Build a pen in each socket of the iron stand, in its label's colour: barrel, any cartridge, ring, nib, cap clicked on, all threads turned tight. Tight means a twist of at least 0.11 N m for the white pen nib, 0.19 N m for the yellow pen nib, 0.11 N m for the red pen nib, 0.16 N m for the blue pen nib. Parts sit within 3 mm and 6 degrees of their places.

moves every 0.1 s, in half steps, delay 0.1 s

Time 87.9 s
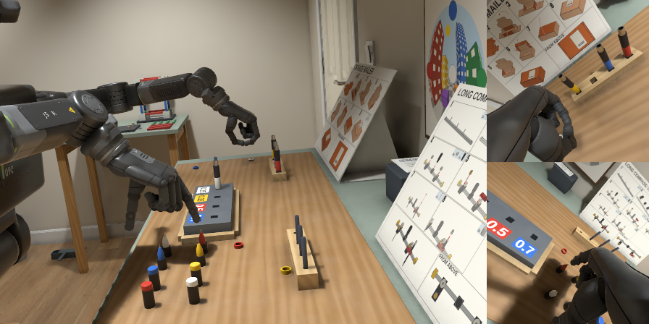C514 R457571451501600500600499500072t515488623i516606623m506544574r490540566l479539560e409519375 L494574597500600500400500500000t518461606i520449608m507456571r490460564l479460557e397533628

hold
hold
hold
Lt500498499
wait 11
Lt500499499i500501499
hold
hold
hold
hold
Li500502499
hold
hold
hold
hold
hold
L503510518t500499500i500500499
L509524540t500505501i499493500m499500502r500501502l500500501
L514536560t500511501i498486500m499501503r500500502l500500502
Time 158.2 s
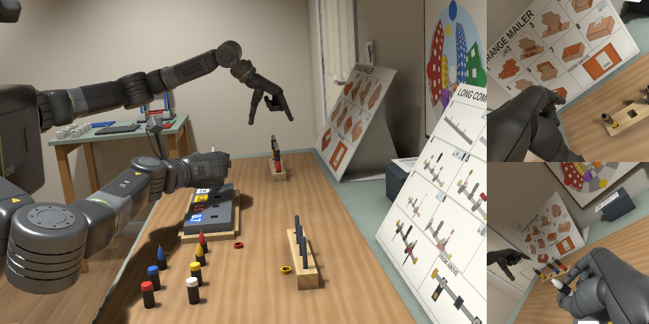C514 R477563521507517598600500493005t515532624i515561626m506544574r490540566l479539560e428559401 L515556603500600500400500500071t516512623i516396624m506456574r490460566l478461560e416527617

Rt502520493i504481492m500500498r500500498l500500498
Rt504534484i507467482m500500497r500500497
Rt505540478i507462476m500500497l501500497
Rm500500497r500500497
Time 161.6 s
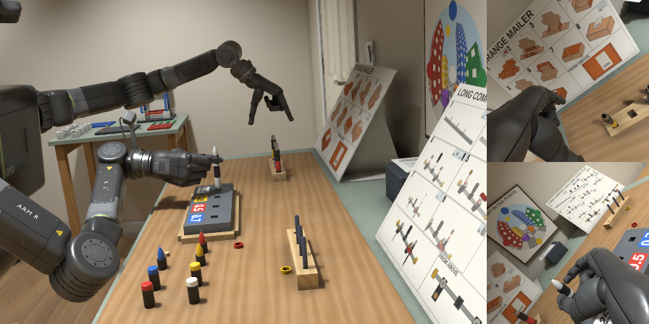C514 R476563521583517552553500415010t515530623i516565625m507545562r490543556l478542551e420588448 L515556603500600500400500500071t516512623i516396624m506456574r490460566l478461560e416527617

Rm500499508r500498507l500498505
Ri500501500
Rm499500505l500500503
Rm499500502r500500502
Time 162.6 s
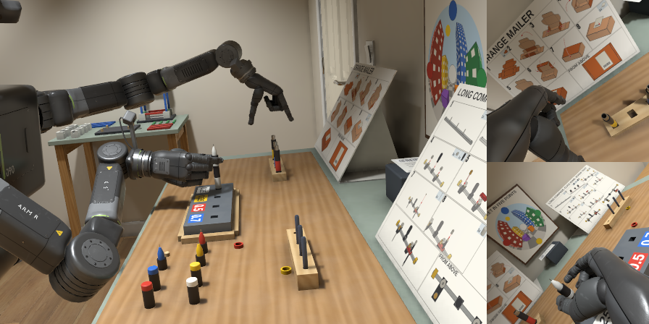C514 R476563521583517552553500415011t515528624i515566625m506543574r490541566l479539559e420588448 L515556603500600500400500500071t516512623i516396624m506456574r490460566l478461560e416527617

R504500498495452503500
R507500498495438503500e510478388
R507498498495434503500
R507498501492432504500
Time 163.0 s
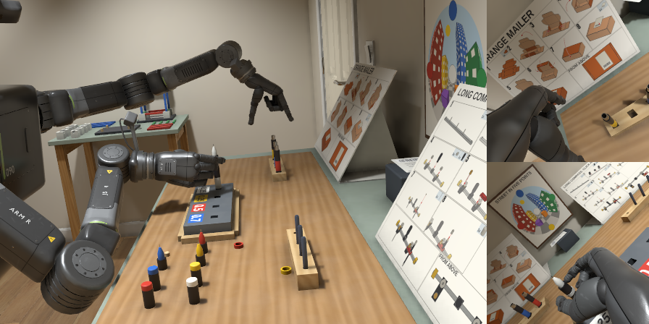C514 R477563523566521572574499433013t515527624i515567625m506543574r490541566l479539560e421587434 L515556603500600500400500500071t516512623i516396624m506456574r490460566l478461560e416527617

R506498505492432504500e518436394
R508498506495432503500e524418404
R507498503495434503500
R506496499496456502500
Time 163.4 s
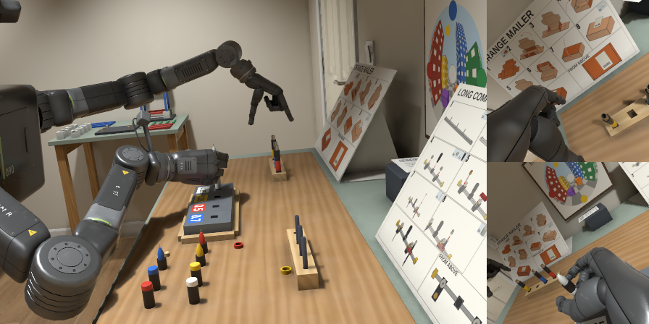C514 R477564525525526593597499474013t515527624i515567625m506543574r490541566l479539560e425575413 L515556603500600500400500500071t516512623i516396624m506456574r490460566l478461560e416527617

hold
hold
hold
hold
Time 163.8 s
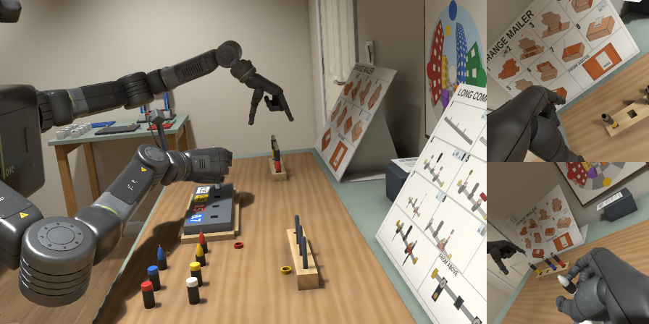C514 R477564525507528596600500493013t515527624i515567625m506543574r490541566l479539560e427566407 L515556603500600500400500500071t516512623i516396624m506456574r490460566l478461560e416527617

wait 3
Rt501503500i500497500
Rt501504500i500496500
hold
Rt500503500i500496500
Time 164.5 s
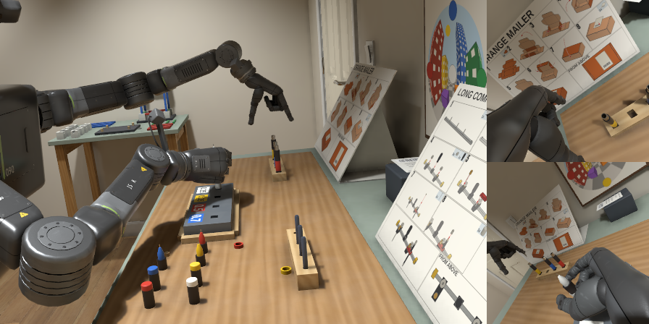C514 R477564525507528596600500493009t515530624i515564625m506543574r490541566l479539560e427566407 L515556603500600500400500500071t516512623i516396624m506456574r490460566l478461560e416527617

Rt500503500i500496500
Ri500496500
Rt500503500i501496500
Rt500503500i501496500
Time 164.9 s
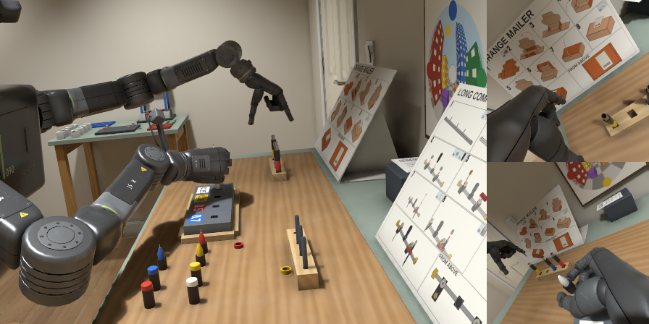C514 R477564525507528596600500493003t515533624i516560625m506543574r490541566l479539560e427566407 L515556603500600500400500500071t516512623i516396624m506456574r490460566l478461560e416527617

Ri500496500
Rt499503500i500496500
Rt499503500i500495500
Rt500503500i501495500
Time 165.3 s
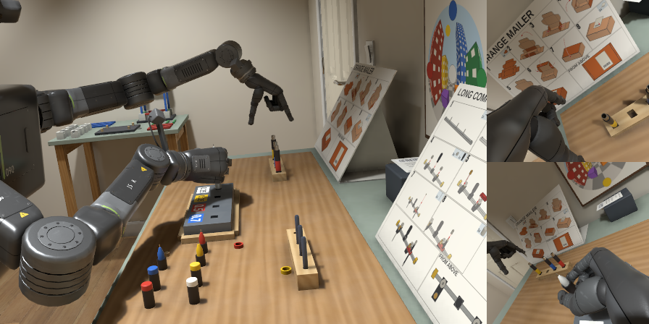C514 R477564525507528596600500493000t515537624i516555626m506543574r490541566l479539560e427566407 L515556603500600500400500500071t516512623i516396624m506456574r490460566l478461560e416527617

Rt500503501
Rt502515495i503484493m500500499r500500499l500500499
Rt505537480i508463477m500500497r500500497l500500498
Rt509551460i512453457l501500497
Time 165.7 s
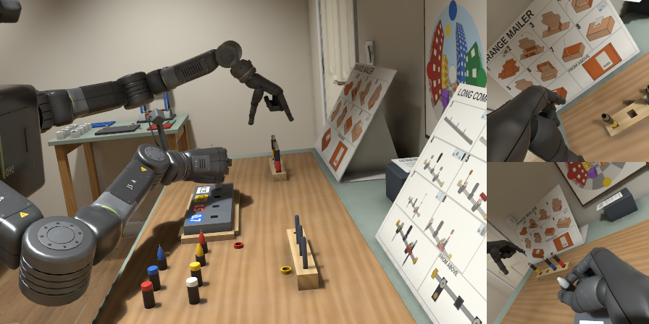C514 R477564525507528596600500493000t515539624i517550625m506543574r490541566l479539559e427566407 L515556603500600500400500500071t516512623i516396624m506456574r490460566l478461560e416527617

Rt510550459i512455457m500500497r500500497
Rt511549461m500500497r500500497l501501497
R501498496500500500500t511545464m500500497
Rt512542466m500500497r500500497l500500498
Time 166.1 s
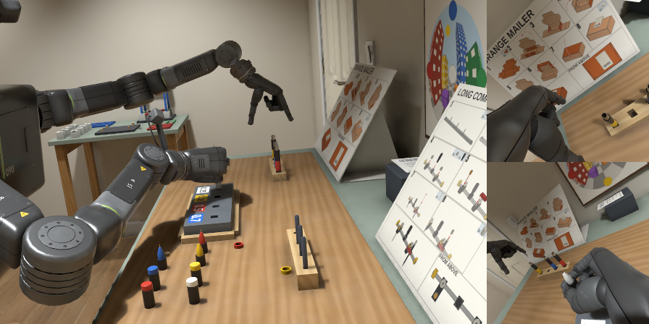C514 R477564526506528596600500493000t512547620i517553624m506543570r490541562l479539555e428566407 L514556603500600500400500500071t516512623i516396624m506456574r490460566l478461560e416527617

Rm500500497l500500498
Rm500500497r500501497l500500498
Ri512452460m500498498l500501498
Ri508464476m499497508
